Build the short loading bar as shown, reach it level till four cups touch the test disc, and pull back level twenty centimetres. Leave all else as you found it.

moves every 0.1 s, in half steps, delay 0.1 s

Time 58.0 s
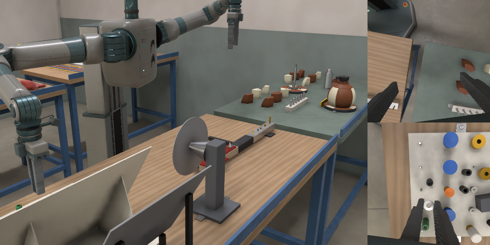C519 R388641504500600500569500428020e338553569 L564569747500600500531500595128e537533821

R614460565e519486474
R635486577e530498460
R641494579e537502450
R641498581e551504438
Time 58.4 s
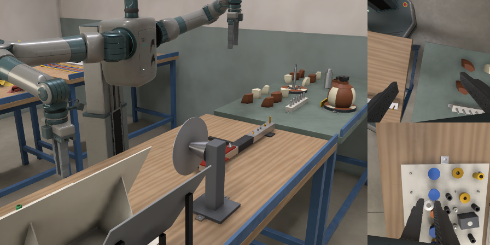C519 R407634514499600499569500428020e340549566 L564569747500600500531500595128e537532821

R640496583e562506431
R640496583e572508424
R640496583e587510418
R641496581e602510414
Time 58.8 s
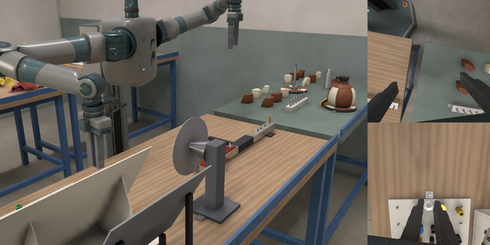C519 R431634528499600500569500428020e350550555 L564569747500600500532500595128e537532821

R641496581e616512412
R641496581
R639496582501502498500
R639496582
